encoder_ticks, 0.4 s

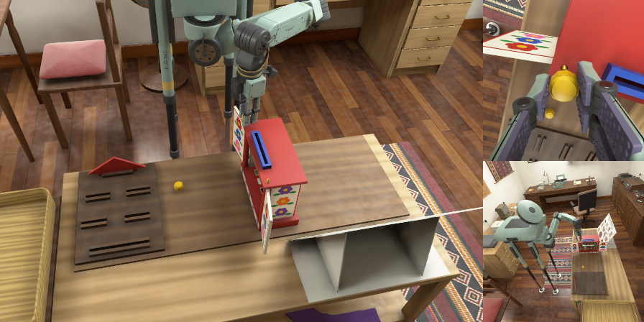R joints -84 111 64 124 58 98 -159, 557 86 998, 0 0 -100, 92 38 0, 26. Torso joints 612. Base. Camera 1439 -100 1782, -66 14 -74, 15 99 5
1091,3316,2778,3454,2705,3157,239,26,612,0,0,2048

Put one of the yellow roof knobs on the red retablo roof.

1075,3306,2777,3457,2709,3160,255,0,612,0,0,2048
